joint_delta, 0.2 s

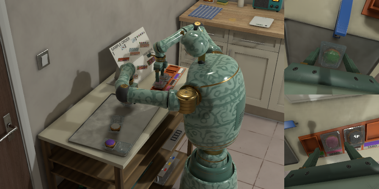R joints 129 50 -117 120 129 -92 88, 448 -224 81, 0 0 -100, 8 -100 0, 79. L joints 102 17 -93 87 123 -104 16, 532 46 34, 0 -1 -100, -100 -6 0, 74. Torso joints 235. Base. Camera -431 1733 1275, 39 -76 -53, -89 -45 -1

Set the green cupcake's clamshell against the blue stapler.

L500499500501500500500498 B500500500
